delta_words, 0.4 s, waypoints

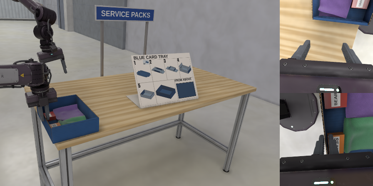R -372 470 832, 1 100 8, 83 -6 55, 10. L -399 351 1074, 18 98 11, -81 21 -54, 80. Base. Camera 533, 2 37 93, 100 -7 0

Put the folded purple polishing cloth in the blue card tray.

R right 0 close 9 L right 0 B500500500
